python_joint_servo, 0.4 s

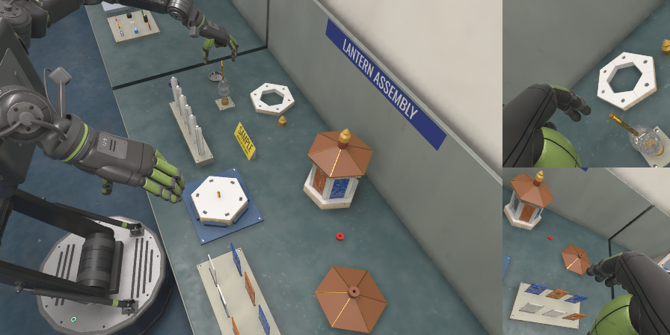R joints 1 126 23 122 106 -60 46, 399 -284 1202, 0 0 -100, 100 0 0, 96, tips 15 -12 123, 21 106 124, 4 106 125, -13 107 122, -28 104 102. L joints 64 68 -70 92 57 -56 41, 546 415 928, -1 0 -100, -98 -18 1, 76, tips 15 -1 125, 24 -92 126, 6 -92 125, -10 -40 66, -21 -39 59. Torso joints 444. Base. Camera 547 -664 1731, 6 60 -80, 100 -10 0
right.servo_j([0.017, 2.201, 0.393, 2.137, 1.858, -1.044, 0.808])
right.gripper.move(0.096)
right.move_thumb(0.015, -0.012, 0.123)
right.move_index(0.021, 0.106, 0.124)
right.move_middle(0.004, 0.106, 0.125)
right.move_ring(-0.013, 0.107, 0.122)
right.move_little(-0.028, 0.104, 0.102)
left.servo_j([1.115, 1.189, -1.225, 1.613, 0.997, -0.982, 0.721])
left.gripper.move(0.076)
left.move_thumb(0.015, -0.001, 0.125)
left.move_index(0.024, -0.092, 0.126)
left.move_middle(0.006, -0.092, 0.125)
left.move_ring(-0.010, -0.040, 0.066)
left.move_little(-0.021, -0.039, 0.059)
torso.move(0.444)
base.move(0.000, 0.000, 0.000)

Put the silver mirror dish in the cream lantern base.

left.servo_j([0.969, 1.215, -1.254, 1.432, 1.015, -0.734, 0.642])
